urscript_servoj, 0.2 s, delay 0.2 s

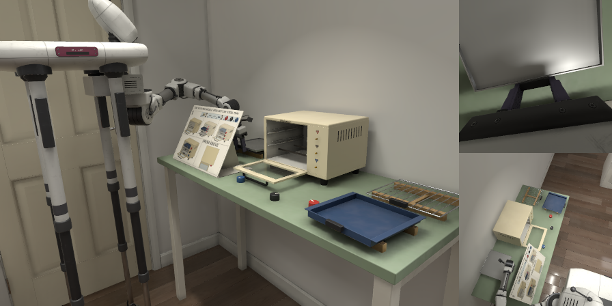R joints -37 106 100 117 -87 -71 98, 698 -150 42, 22 0 -98, 1 -100 0, 50. Torso joints 659. Base. Camera -232 -1424 430, 54 80 -25, 82 -57 -4
servoj([-0.6475, 1.8571, 1.7478, 2.0465, -1.5254, -1.2445, 1.7190])
rq_move(140)
set_torso([0.659])
set_base([0.000, 0.000, 0.0000])

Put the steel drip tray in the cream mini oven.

servoj([-0.7909, 1.8891, 1.5134, 2.1121, -1.6319, -1.3950, 1.7868])
rq_move(163)
